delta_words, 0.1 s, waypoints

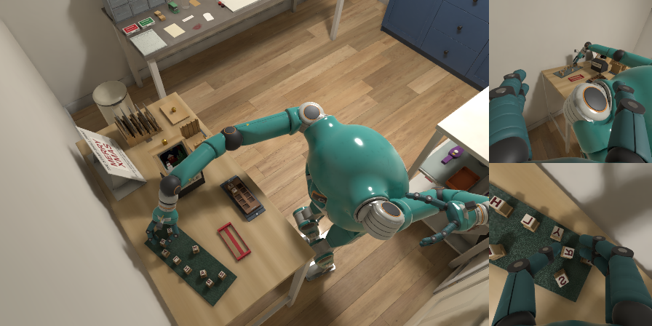R -346 1185 447, -26 82 -50, -96 -22 15, 27, tips 0 -23 145, 12 21 146, -12 21 147. L 476 934 410, -100 9 -2, -2 2 100, 126, tips 0 75 145, 12 -74 147, -12 -74 147. Base. Camera 1245, -3 84 55, 100 3 0

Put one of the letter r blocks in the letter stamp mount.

R down 9 away 1 ccw 1 close 1t500500500i500500500m500500500 L near 1 B500500500
